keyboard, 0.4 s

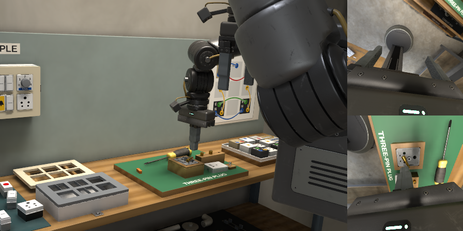R 90 379 1274, 0 100 0, -75 0 66, 0. L 141 117 884, 0 100 0, 56 0 83, 110. Camera 1344, 2 22 98, 100 -7 0

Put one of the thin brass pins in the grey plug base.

R> z34
